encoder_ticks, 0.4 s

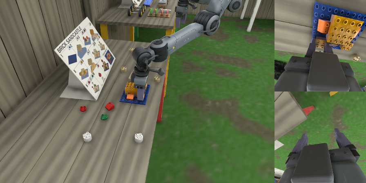R joints 9 -7 -40 97 3 -108 37, 390 38 140, 0 0 -100, 0 -100 0, 94. L joints 14 29 61 51 -10 -83 -34, 282 750 33, 0 0 -100, 35 -94 0, 31. Torso joints 487. Base. Camera -108 1413 660, 42 -67 -62, -85 -53 0
2156,1972,1597,3151,2084,814,2470,94,2203,2379,2741,2628,1929,1109,1659,31,487,0,0,2048

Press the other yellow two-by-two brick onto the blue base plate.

2156,1973,1597,3151,2084,814,2470,94,2206,2385,2735,2605,1932,1125,1659,0,487,0,0,2048
